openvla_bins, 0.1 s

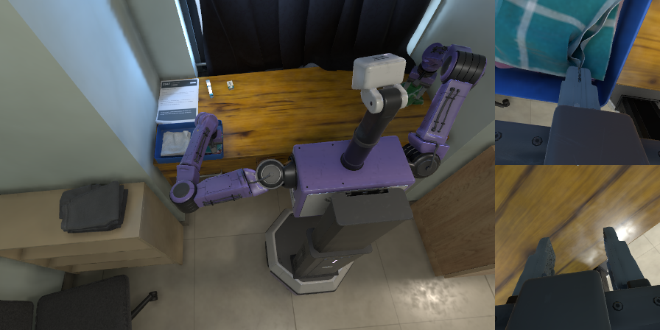R 745 -328 1292, 4 48 88, 86 43 -27, 56. L -155 -74 1328, 5 47 88, 100 -9 0, 1. Base. Camera 1179, -4 -47 -88

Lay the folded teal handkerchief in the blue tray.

128 128 128 128 128 128 151 130 128 127 128 128 128 0 128 128 128
